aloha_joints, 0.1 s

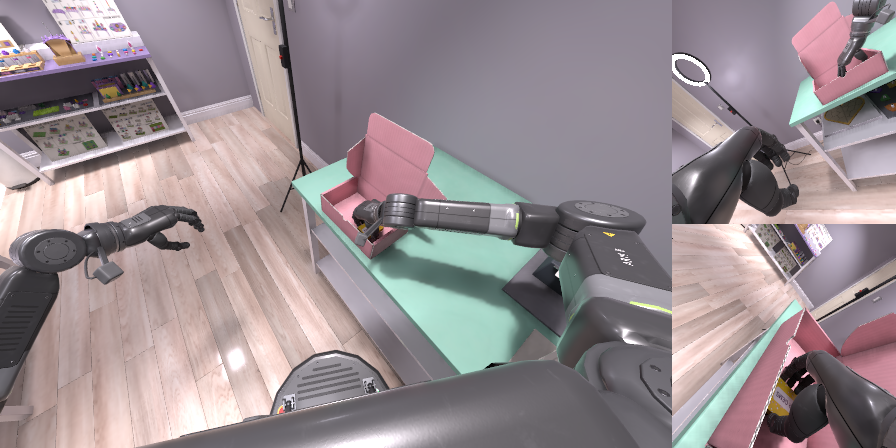R joints 66 50 -89 111 33 -57 45, 480 -183 828, 10 -18 -98, 89 46 0, 45, tips 15 16 124, 21 76 125, 4 76 125, -12 72 122, -28 72 109. L joints 10 52 -1 111 80 -57 -27, 460 284 930, 25 -23 -94, -70 63 -34, 34, tips 15 -22 124, 21 -71 125, 4 -72 125, -12 -72 121, -28 -74 110. Torso joints 305. Base. Head -10 50. Camera 82 -13 1389, 61 -11 -79, -17 -98 1
[0.175, 0.908, -0.026, 1.940, 1.395, -0.996, -0.466, 0.36, 0.015, -0.022, 0.124, 0.021, -0.071, 0.125, 0.004, -0.072, 0.125, -0.012, -0.072, 0.121, -0.028, -0.074, 0.110, 1.160, 0.879, -1.552, 1.934, 0.579, -0.995, 0.781, 0.47, 0.015, 0.016, 0.124, 0.021, 0.076, 0.125, 0.004, 0.076, 0.125, -0.012, 0.072, 0.122, -0.028, 0.072, 0.109, 0.305, 0.000, 0.000, 0.000, -0.174, 0.874]

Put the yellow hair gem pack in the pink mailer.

[0.176, 0.908, -0.026, 1.940, 1.395, -0.996, -0.467, 0.36, 0.015, -0.022, 0.124, 0.021, -0.071, 0.125, 0.004, -0.071, 0.125, -0.012, -0.072, 0.122, -0.028, -0.074, 0.110, 1.143, 0.875, -1.554, 1.921, 0.558, -0.981, 0.787, 0.32, 0.015, 0.019, 0.124, 0.021, 0.074, 0.125, 0.004, 0.075, 0.125, -0.012, 0.070, 0.121, -0.028, 0.072, 0.109, 0.305, 0.000, 0.000, 0.000, -0.173, 0.873]
